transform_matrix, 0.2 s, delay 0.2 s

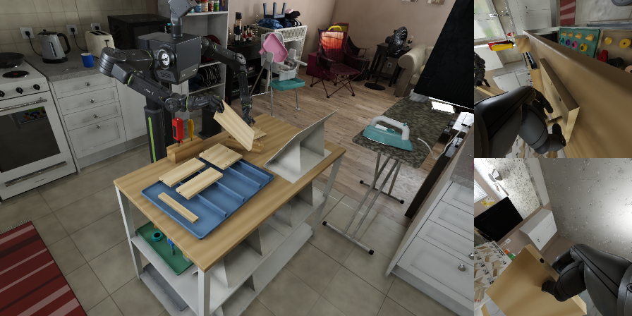R 519 -380 1143, 77 28 -57, 54 19 82, 9, tips 13 25 104, 18 47 105, 5 46 103, -10 44 102, -22 44 91. L 505 131 827, 81 -20 -55, 26 97 3, 12, tips 14 -22 90, 14 -57 92, 5 -36 62, -8 -33 56, -18 -33 50. Base. Camera 977 -1356 1646, -29 77 -57, 92 40 7
right matrix: -0.337 0.538 0.773 0.519 0.941 0.187 0.280 -0.380 0.006 0.822 -0.570 1.143; gripper: 0.009; thumb: 0.013 0.025 0.104; index: 0.018 0.047 0.105; middle: 0.005 0.046 0.103; ring: -0.010 0.044 0.102; little: -0.022 0.044 0.091
left matrix: -0.523 0.259 0.812 0.505 0.169 0.965 -0.199 0.131 -0.835 0.033 -0.549 0.827; gripper: 0.012; thumb: 0.014 -0.022 0.090; index: 0.014 -0.057 0.092; middle: 0.005 -0.036 0.062; ring: -0.008 -0.033 0.056; little: -0.018 -0.033 0.050
base: 0.000 0.000 0.000

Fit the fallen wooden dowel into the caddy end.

right matrix: -0.361 0.565 0.742 0.524 0.932 0.198 0.303 -0.367 0.025 0.801 -0.599 1.125; gripper: 0.000; thumb: 0.015 0.067 0.079; index: 0.015 0.019 0.088; middle: 0.005 0.038 0.099; ring: -0.010 0.041 0.099; little: -0.020 0.041 0.090
left matrix: -0.523 0.259 0.812 0.498 0.169 0.965 -0.199 0.133 -0.835 0.033 -0.549 0.833; gripper: 0.013; index: 0.015 -0.057 0.091; middle: 0.005 -0.037 0.061; ring: -0.008 -0.034 0.055
